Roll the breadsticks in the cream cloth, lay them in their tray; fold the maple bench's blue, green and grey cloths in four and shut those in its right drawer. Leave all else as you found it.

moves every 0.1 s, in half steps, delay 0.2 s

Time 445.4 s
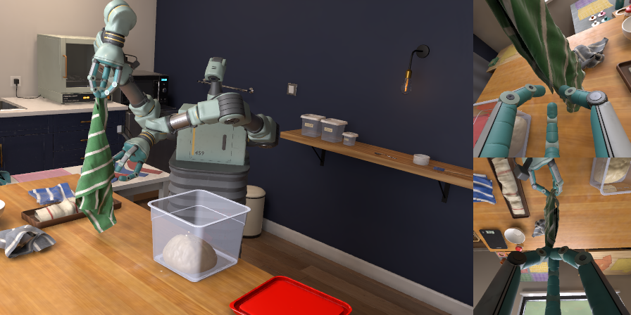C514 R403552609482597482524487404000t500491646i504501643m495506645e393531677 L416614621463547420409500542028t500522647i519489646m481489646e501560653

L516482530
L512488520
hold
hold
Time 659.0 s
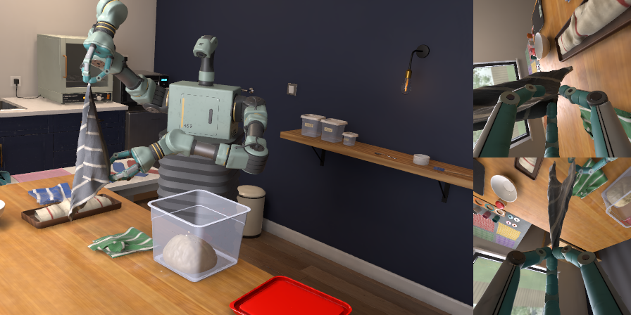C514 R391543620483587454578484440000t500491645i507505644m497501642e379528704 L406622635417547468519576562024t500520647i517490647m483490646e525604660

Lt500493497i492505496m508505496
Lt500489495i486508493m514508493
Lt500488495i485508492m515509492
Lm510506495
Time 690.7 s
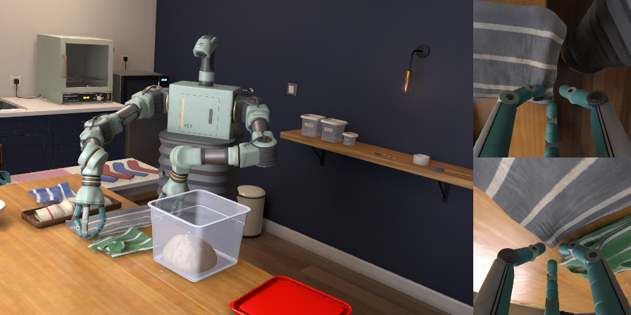C514 R396662603501596470590486459025t500479647i518510647m482511647e382598690 L455663657484597517528487595028t500522647i519489646m481489647e533596658

R501482496 L517494490495500496500
R501484496 L517494490495500496500
R501484496 L517494490495500496500
R503482499500498500500 L519490490495498496500
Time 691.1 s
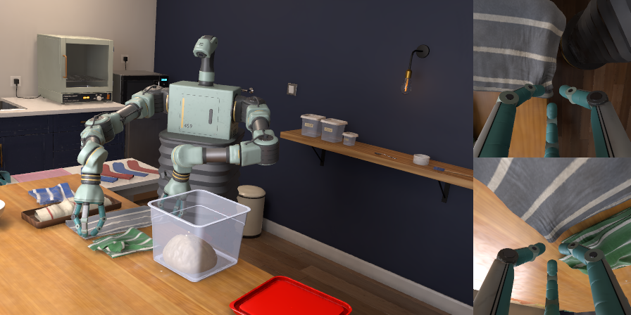C514 R396660601501596470590486459025t500479647i518510647m482511647e383596689 L457662655486598515527489596028t500522647i519489646m481489647e535594658

R500472506501496503500 L518480492495498496500e511492500
R496462516500492504500 L517468496494496498500
R495454524500490506500 L515458500493494497500
R495452528499488508500 L516454502493494497500
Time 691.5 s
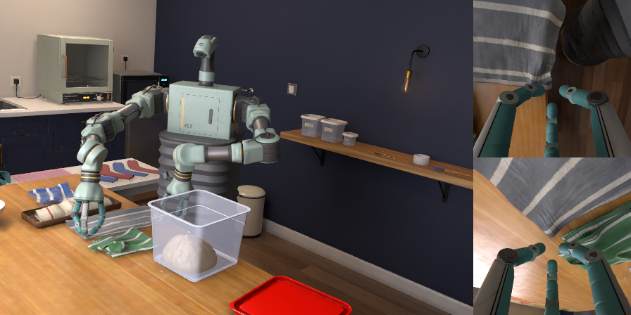C514 R396657601501596471591487460026t500479647i518510647m482511647e383594688 L460661653488598512526491596028t500522647i519489646m481489647e537592658

R493450529499490508500 L516452502493494497500
R493450528502490507500 L517452500494494498500
R493450528502488507500 L515454500494494498500
R494450526502488507500 L515452500494494498500
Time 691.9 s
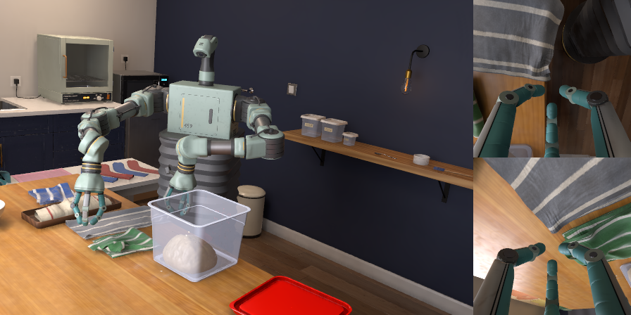C514 R394650604499595470594491466026t500479647i518510647m482511647e376590691 L463654653489599508523495597028t500522647i519489646m481489647e539588657

R496450526500488506500 L516452502494492498500
R494454526502490507500 L516454502494494498500
R496464520500492504500 L512468503
L507480503496498499500
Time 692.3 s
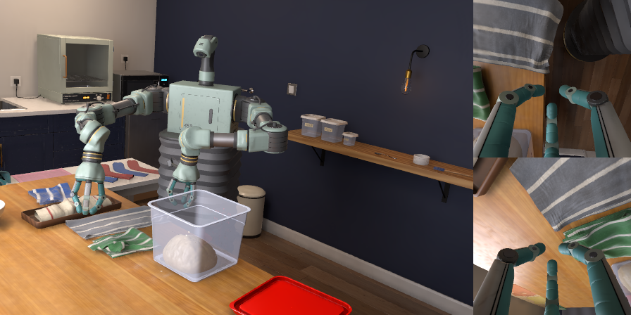C514 R393642608497595470596494472026t500479647i518510647m482511647e371585693 L465647653490599505519497598028t500522647i519489646m481489647e541582657

hold
hold
hold
hold
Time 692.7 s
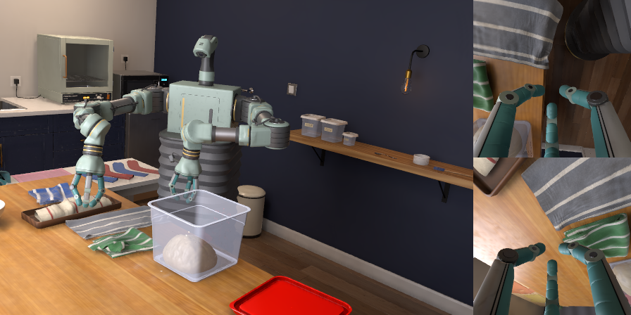C514 R393639610496595470597496475026t500479647i518510647m482511647e370584694 L466644653490600503518499598028t500522647i519489646m481489647e542580657

B498500497
B492501487
B484503474
B476505460
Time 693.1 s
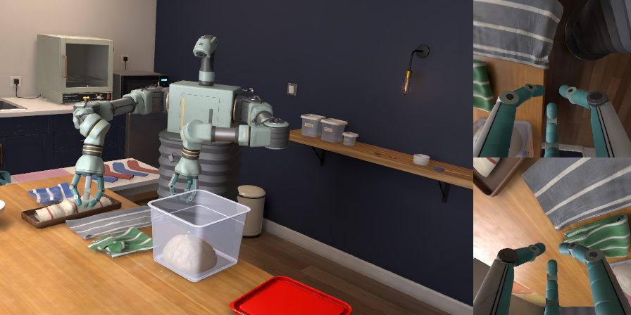C514 R391640611496596471596496473026t500479647i518510647m482511647e369584696 L465644653491600503519499598028t500522647i519489646m481489647e541580657

B468507448
B462508438
B458509431
L502498501 B455510426
